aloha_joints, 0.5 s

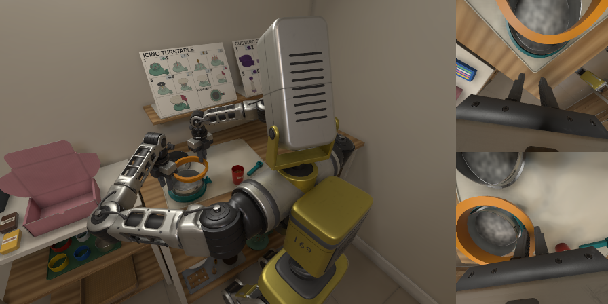R joints 99 5 -108 59 -73 80 -136, 536 -16 112, -1 0 -100, 13 -99 0, 11. L joints 74 42 -67 98 80 -104 -16, 464 200 127, 0 0 -100, -93 -37 0, 30. Torso joints 394. Base. Camera -177 374 725, 65 -49 -58, -62 -79 -2
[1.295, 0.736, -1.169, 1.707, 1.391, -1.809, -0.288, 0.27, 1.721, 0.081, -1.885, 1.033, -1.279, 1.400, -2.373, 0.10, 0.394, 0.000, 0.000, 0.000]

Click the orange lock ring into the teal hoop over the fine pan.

[1.293, 0.738, -1.168, 1.708, 1.391, -1.808, -0.286, 0.27, 1.691, -0.044, -1.854, 0.903, -1.293, 1.419, -2.610, 0.00, 0.394, 0.000, 0.000, 0.000]
